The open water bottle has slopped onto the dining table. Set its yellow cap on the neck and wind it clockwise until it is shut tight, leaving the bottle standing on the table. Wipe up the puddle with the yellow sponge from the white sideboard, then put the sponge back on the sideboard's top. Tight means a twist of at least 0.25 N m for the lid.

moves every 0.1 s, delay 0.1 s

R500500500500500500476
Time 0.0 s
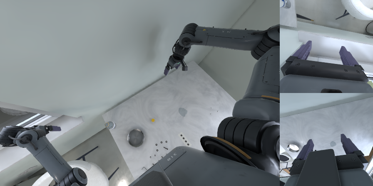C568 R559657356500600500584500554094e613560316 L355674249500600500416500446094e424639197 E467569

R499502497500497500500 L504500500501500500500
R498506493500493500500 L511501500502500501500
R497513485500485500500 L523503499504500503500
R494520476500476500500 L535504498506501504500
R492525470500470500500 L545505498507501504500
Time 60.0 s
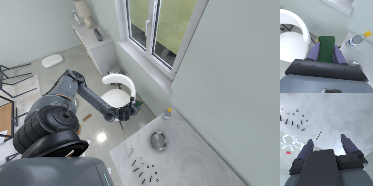C557 R569678190500600500597501475094e586574127 L497683338538571560584500446045e408603338 E554557

B505573500
B505573500
B505573500
B505572500
B505571500
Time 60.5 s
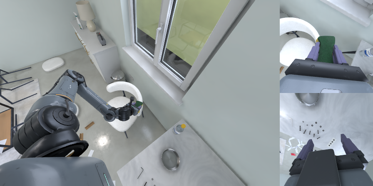C557 R569678190500600500597501475094e586574127 L497683338538571560584500446045e408603338 E554557

B505570500
B505568500
B505565500
B504563500
B504561499
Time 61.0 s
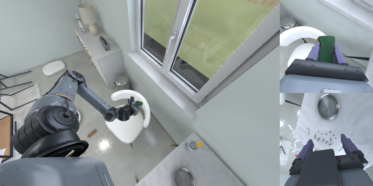C557 R569678190500600500597500475094e586574127 L497683338538571560584500446045e408603338 E554557

B504558499
B504555500
B504552501
B503548500
B503544500
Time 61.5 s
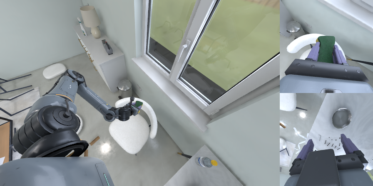C557 R569678190500600500597501475094e586574127 L497683338538571560584500446045e408603338 E554557

B503540500
B503536500
B502532500
B502528500
B501524500
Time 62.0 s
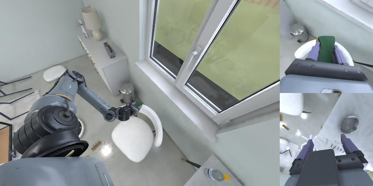C557 R569678190500600500597501475094e586574127 L497683338538571560584500446045e408603338 E554557

B501519500
B501514500
B501509500
hold
B500502500
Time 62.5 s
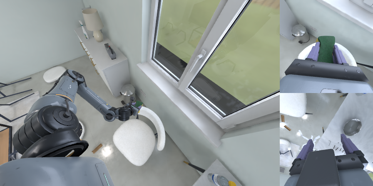C557 R569678190500600500597501475094e586574127 L497683338538571560584500446045e408603338 E554557

B500505500
B501510500
B501515500
B501520500
B502525500
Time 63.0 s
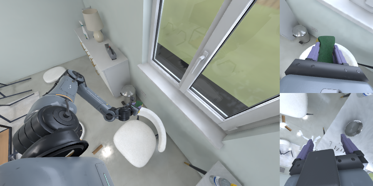C557 R569678190500600500597500475094e586574127 L497683337538571559584500446045e408603338 E554557

B502530500
B502534500
B503537500
B503541499
B503546499
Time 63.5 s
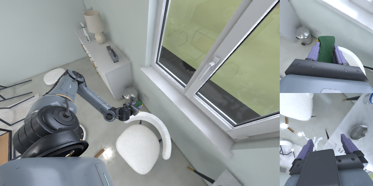C557 R569678190500600500597500475094e585574127 L497683337538571560584500446045e408603338 E554557

B503549500
B504552500
B504556500
B504559500
B504561500
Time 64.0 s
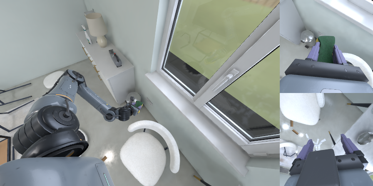C557 R569678190500600500597501475094e586574127 L497683338538571560584500446045e408603338 E554557

B504564500
B505566500
B505568499
B505570499
B505571500
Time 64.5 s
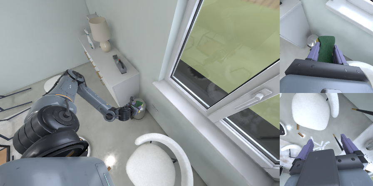C557 R569678190500600500597500475094e586574127 L497683337538571560584500446045e408603338 E554557

B505572500
B505573500
B505573500
B505573500
B505573499
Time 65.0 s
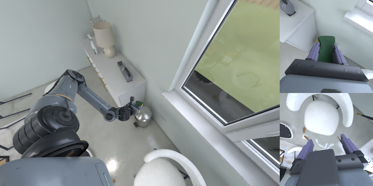C557 R569678190500600500597501475094e586574127 L497683338538571560584500446045e408603338 E554557

B505572499
B505571500
B504570500
B504568500
B505567500
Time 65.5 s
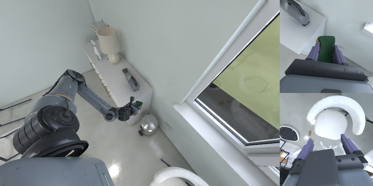C557 R569678190500600500597501475094e586574127 L497683338538571560584500446045e408603338 E554557

B505565500
B504562499
B504559499
B504556500
B504553500
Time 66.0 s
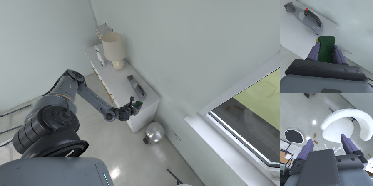C557 R569678190500600500597501475094e586574127 L497683338538571560584500446045e408603338 E554557

B503550500
B503547500
B503543500
B503538500
B502534500
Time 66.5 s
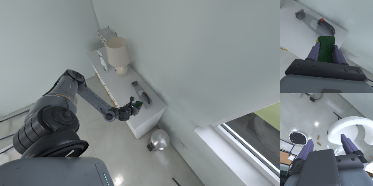C557 R569678190500600500597501475094e586574127 L497683338538571560584500446045e408603338 E554557

B502530500
B502525500
B501521500
B501516500
B501511500
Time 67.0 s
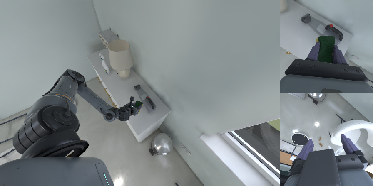C557 R569678190499600500597501475094e586574127 L497683338538571560584500446045e408603338 E554557

B501507500
hold
hold
hold
hold
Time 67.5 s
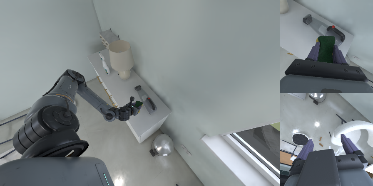C557 R569678190500600500597500475094e586574127 L497683337538571559584500446045e408603338 E554557

hold
L500507500
L500516499
L499529499
L499540498
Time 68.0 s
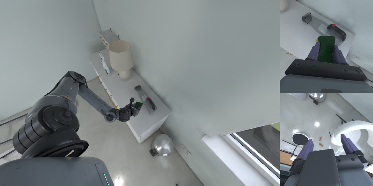C557 R569678190500600500597500475094e586574127 L497690337538571560584500446045e410607337 E554557

L499549497
L499552497
L498552498
L498548498
L499539498
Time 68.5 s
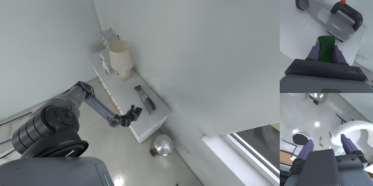C557 R569678190500600500597500475094e586574127 L496718336538571560584500446045e416621329 E554557

L499531499
L499526500
L500523499
L500517499
L500511500
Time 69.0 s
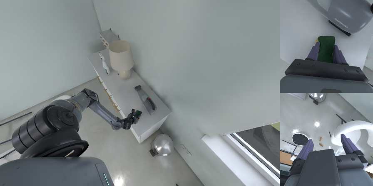C557 R569678190500600500597500475094e586574127 L496732336538571560584500446045e420629324 E554557

L500506501
hold
hold
hold
L500501500500500500540
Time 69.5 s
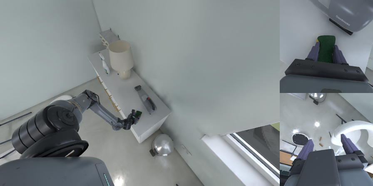C557 R569678190500600500597501475094e586574127 L496733336538571560584500446045e421630323 E554557

L500500500500500500540
L499500500500500500540
L499501500500500500540
L500500500500500500533
hold
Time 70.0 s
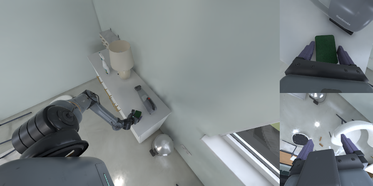C557 R569678190500600500597501475094e586574127 L496734336539570560584500446085e421630323 E554557

hold
hold
hold
hold
L499497499
